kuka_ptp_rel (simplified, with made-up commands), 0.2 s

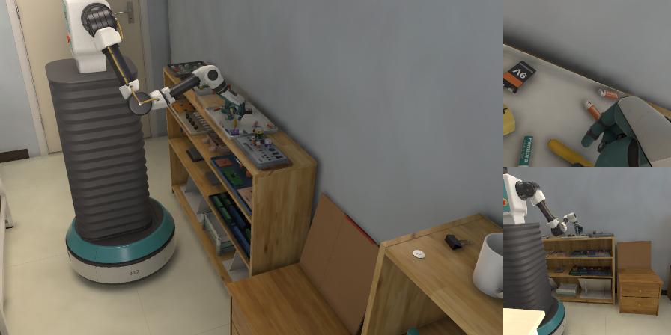R joints 12 22 101 7 -79 26, 494 -383 908, 0 1 -100, 92 -40 -1, 11, tips 15 28 125, 15 65 125, 7 43 75, -10 40 66, -21 39 59. Torso joints 405. Base. Camera -223 -2069 1723, 37 78 -50, 91 -42 3

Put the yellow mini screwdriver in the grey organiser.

PTP_REL {A1 -0.44, A2 -0.94, A3 -1.87, A4 -0.88, A5 2.28, A6 -0.21}
GRIP(10.8)
